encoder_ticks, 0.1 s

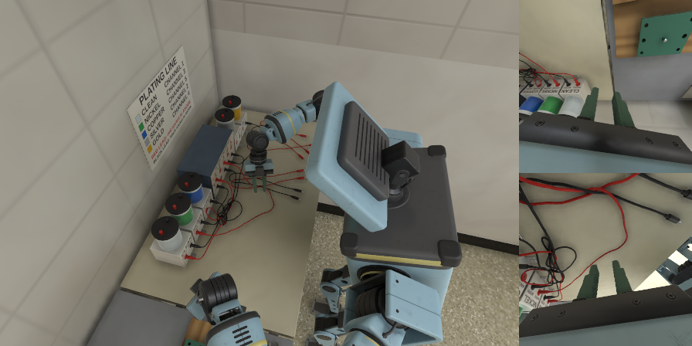R joints 106 51 -99 99 111 -69 -70, 460 -199 101, -17 40 -90, -92 -38 0, 26. L joints 128 67 -104 118 85 -68 32, 496 302 221, 40 -14 -90, 34 94 0, 26. Torso joints 469. Base. Camera 265 535 1109, 17 -62 -77, -96 -27 1
3257,2623,918,3177,3317,1258,1249,26,3501,2809,866,3385,3019,1269,2418,26,469,0,0,2048

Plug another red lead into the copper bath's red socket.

3244,2636,930,3165,3328,1177,1074,26,3501,2809,866,3385,3019,1269,2418,26,469,0,0,2048
